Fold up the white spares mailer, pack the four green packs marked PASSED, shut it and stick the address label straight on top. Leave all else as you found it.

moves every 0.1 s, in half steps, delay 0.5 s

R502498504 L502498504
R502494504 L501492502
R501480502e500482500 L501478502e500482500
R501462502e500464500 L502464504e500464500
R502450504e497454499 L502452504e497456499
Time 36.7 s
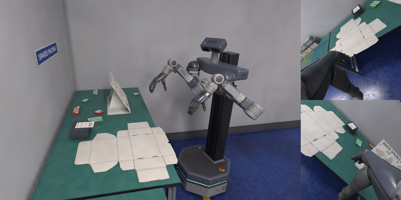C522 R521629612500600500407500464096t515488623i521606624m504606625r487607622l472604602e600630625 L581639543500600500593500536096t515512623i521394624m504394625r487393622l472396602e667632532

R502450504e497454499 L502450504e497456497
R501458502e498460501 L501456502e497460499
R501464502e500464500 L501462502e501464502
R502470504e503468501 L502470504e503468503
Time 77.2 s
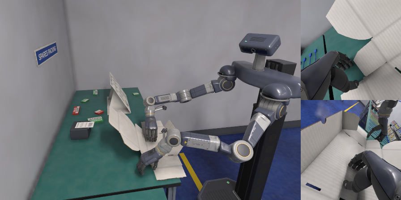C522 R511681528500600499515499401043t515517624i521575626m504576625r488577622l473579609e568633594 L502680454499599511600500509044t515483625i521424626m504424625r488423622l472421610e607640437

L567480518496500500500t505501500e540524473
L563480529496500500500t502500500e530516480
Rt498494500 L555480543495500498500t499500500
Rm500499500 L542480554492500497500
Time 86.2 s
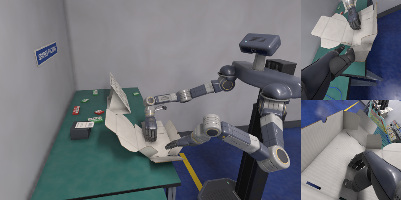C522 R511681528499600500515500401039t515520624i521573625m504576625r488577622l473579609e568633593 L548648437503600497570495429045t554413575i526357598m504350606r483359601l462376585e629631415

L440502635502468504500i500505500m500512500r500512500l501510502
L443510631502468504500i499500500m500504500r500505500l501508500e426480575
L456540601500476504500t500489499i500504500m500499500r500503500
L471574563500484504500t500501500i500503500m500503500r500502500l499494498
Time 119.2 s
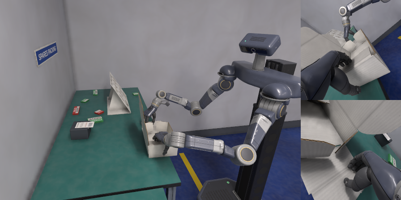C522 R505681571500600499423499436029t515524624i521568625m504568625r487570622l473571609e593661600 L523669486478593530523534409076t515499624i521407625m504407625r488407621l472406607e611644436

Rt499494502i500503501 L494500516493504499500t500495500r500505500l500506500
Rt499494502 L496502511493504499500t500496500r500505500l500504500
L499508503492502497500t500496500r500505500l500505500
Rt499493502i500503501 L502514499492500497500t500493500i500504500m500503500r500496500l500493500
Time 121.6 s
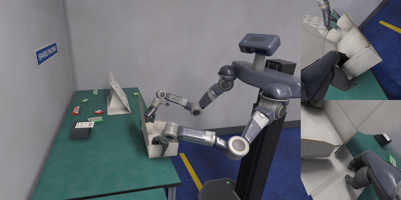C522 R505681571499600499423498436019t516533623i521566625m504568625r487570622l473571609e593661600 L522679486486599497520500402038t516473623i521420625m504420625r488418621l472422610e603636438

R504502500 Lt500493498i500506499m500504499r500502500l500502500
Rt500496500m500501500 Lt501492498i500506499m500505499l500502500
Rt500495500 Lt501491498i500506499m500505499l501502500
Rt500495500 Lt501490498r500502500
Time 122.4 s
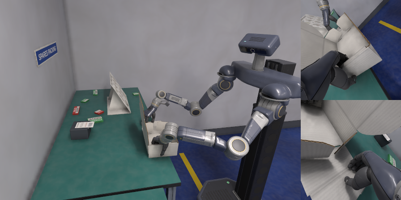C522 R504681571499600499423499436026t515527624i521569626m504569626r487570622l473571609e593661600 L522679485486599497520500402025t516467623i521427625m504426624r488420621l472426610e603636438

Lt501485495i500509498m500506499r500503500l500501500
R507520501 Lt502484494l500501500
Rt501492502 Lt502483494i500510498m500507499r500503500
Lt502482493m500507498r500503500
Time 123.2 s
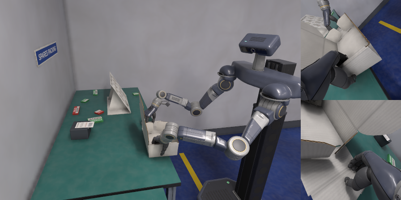C522 R505681571498600500423498436028t515527624i521570626m504569626r487570622l473571609e593661600 L522678485486599497520500402022t516465623i521429625m504428625r488425622l472429610e603636438

Rt502489501 L501498502t503476490i500513497m501508498r500502500l500502500
Rt502489502 L500496500t503475489i500513496m501508497
Rt502489502i499501501 L500496500t503475488i500513496m500509497r500502500l500502500
Rt502488502 L503496501t503475488i499513496r500502500
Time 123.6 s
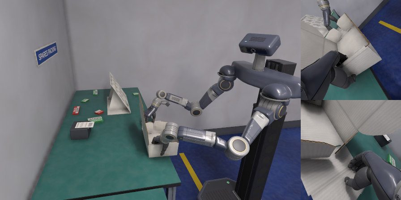C522 R505681571499600500423499436027t514527624i521570626m504569626r487570622l473571609e593661600 L522678485486599497520500402019t516464623i521430625m504430625r488429621l472430610e603636438

Rt503488502m501500500 L503496501m500508498r500502500
Rt503488502 L501498502t503476489i499513497m501508498r500502500l500501500
Rt503488502i500502500 Lt503477488i500512496m501507498r500503500l500502500
Rt504488502 L501498506t503476488i500513496m500508498
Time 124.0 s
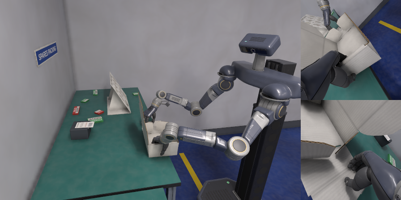C522 R505681571499600500423499436027t514526624i522568625m504569625r487570622l473571609e593661600 L522678484486599497520500402013t516461622i521433624m505433624r488431621l472432610e603636438

Ri500503500m499500500 Lt503475487i500514495m500509497r500503500l500503500
Lt504474486i500514495r500503500
Rt504487501i500500501 L501498506500500504500m500509496l501503499
Ri500499500 L503500507496500520500t503478489i500511496m500508497l501503499
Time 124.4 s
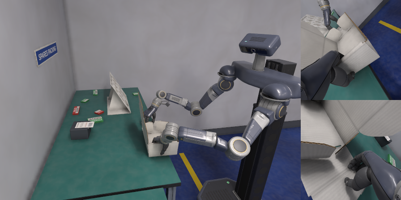C522 R505681571499600500423499436028t514525624i521568625m504569625r487570622l473571609e593661600 L522678483486599497520500402004t516456621i520437624m504436624r488433621l472433610e604636437

L505502511493500534500t502482492i499509497m500506498
L504502514491500539500t501484493i499507498l500501500
L503502512492500541500t501486494i500506498m500505498
Rt503491502 L503500512492500541500t501486494i500504499m500504498
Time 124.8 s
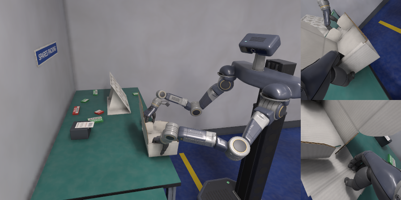C522 R505681571499600500423499436029t514525624i521570625m504569625r487570622l473571609e593661600 L522678484486599497520500402004t516456621i521438624m504437624r488435621l472435610e604636438

L504500509492500541500t502485494i500503499m500503499l500502500e551538492
Rt503492502 L504502509494500540500t502485494e553540496
L504504509495500537500t501485494m500502499
Rt503493501 L503512507495502524500i500502500m500502499
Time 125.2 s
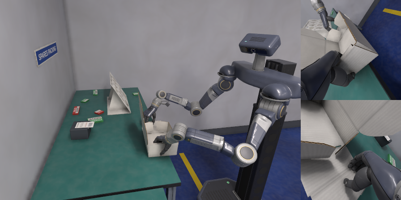C522 R505681571499600500423499436032t515522624i521569625m504569625r487570622l473571609e593661600 L522678484463593492520499402005t515458622i520439624m504438624r488436621l472436609e611642434

Rt501498500m501501501 L503524507t497484493
Rt498506499i501501501 L501534506
Rt497508498 L501538506t499484494i500504499m500502500
Rt497510498 L501538506
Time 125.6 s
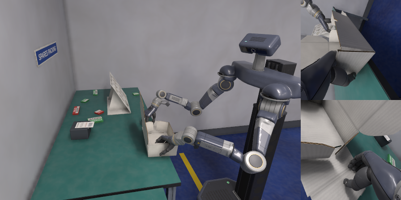C522 R505680571499600500423499436033t516520626i521568625m504569625r487570622l473571609e593661600 L521678484439578487521500402006t518460623i521439623m504438624r488437621l472438609e622650432

Rt498508498
R504524500502500495500t498507498
Rt498506499i500499500
Rt499496500i500506500m500507500r500507500l500507500 L502532505t500489496i500502499
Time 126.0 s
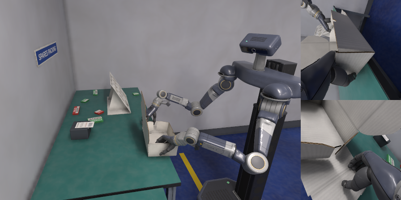C522 R505680571497600499423497436038t517517626i521570625m504570625r487570622l473571609e594661600 L521678485436576486522501402006t518460623i521440624m504439624r488437621l472438609e624653433

Rt500493500i500508500m500508500 L504526505t500497499i500501500m500501500
Rt500491501i500509501m500509500 L503520503t500501500i500499500m500499500r500499500l500499500
Rt500489501i500509501m500507501 L502516504t500502500i500497500m500497500r500497500l500497500
Rt500489502i500509501m499506501l500501500 L503510503t500502500i500496500m500495500r500496500l500496500
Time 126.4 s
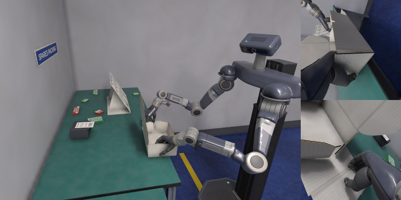C522 R505681571497600499423497437029t515525623i521570625m504570625r487570622l473571609e594662600 L521678485437576486522500402006t517461623i521441624m504439624r488437621l472438609e624653433

Rt501487502i500510501 L503504503t499506500i500493501m500494501r500494500l500492500
Rt501486502i500510501 L504500500498502510500t498518500i500484502m500486501r500487501l500488500
Rt501485502m500502501 L504494500t498519500i500487502m500489501r500489501l500488500
R507508501t501485502m500501501 L507484501499500503500t498513500r499494500
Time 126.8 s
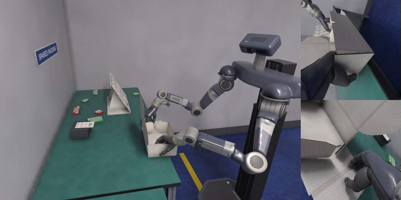C522 R506681571498600499423498437033t514525623i521572625m504576625r487577622l473578609e594662600 L521678485437576486521500402009t518464624i521441624m504439624r488437621l472438609e624653433

R507472501t501485502m500500501 L514464502502500490500t499504500i500498500l500496500
R518444510497500497500i500503500m500501500 L521446502505500476500
R553446531487498495500t500515498i500495499m500497499 L521436504507500466500e452440482
R591476551478494490500t500503499i500500499m500498499 L518430505509500461500e440428488
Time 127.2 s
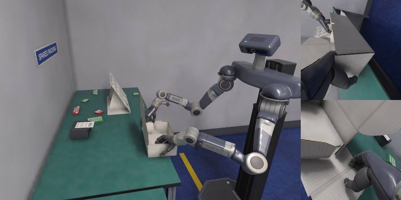C522 R505681571499600500423499436040t515523623i521577625m504579625r487577622l473579609e593661600 L521677485435575487520500402031t516475624i521429625m504428625r488427621l472427609e624653433

R610502564474492486500t500502499i500495500m500497500 L511424510510500454500
R617516570470492483500t500506499i500497500m500498500 L503426525511500451500
R617522570470492483500t501523496i500488499m501495499 L493450558510498454500
R619524569470492483500t500502500i500497500m500499500 L487478587509496461500
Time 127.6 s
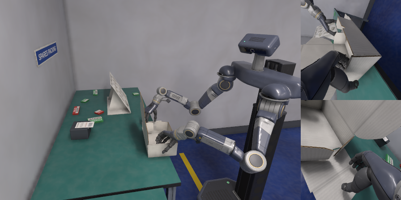C522 R508673572501600498423499436058t515508625i521583626m504580626r487577622l473579609e592660601 L524669486445582489520500402044t515483624i521424626m504424625r487424621l472421609e621649431

R619524569470492483500e562518507 L485492599507496466500e435458575
R606520560474494486500i500504501e555510515 L488494586506496473500
R561510534485496491500m500501500 L495496548502496486500
R521502508
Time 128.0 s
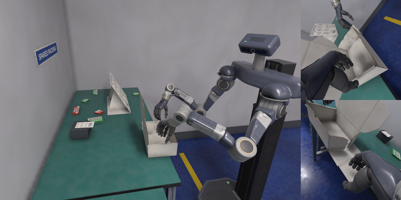C522 R532674586511597478426494433044t515518624i521578625m504577625r487577622l473579609e605667604 L527654490476597496520501402044t515483624i521424626m504424626r487424621l472421609e607633431

hold
hold
hold
hold
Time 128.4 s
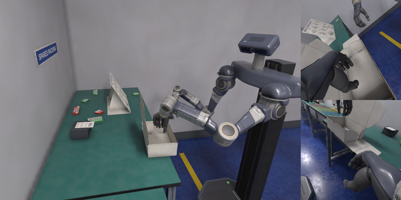C522 R555678599522589460428488432043t515518624i521576625m504576625r487577622l473579609e618671605 L525652510500600500523500403044t515483624i521424626m504424626r487424621l472421609e593623446

R503500501
hold
R502500499
hold
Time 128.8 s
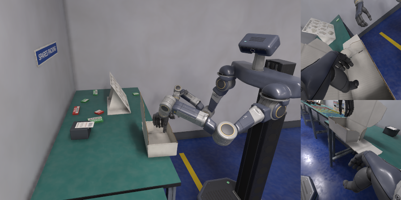C522 R556678599523589460428488431044t515517624i521576626m504576625r487577622l473579609e619671605 L525653510500600500524500403044t515483624i521424626m504424626r487424621l472421609e592623448

hold
R506510499500502500500 L494502551500502500500
R511520500e517506494 L488506600
R509524500500502500500e519504498 L486506620
R504524500e515504500 L484504619
R502524499 L485506617
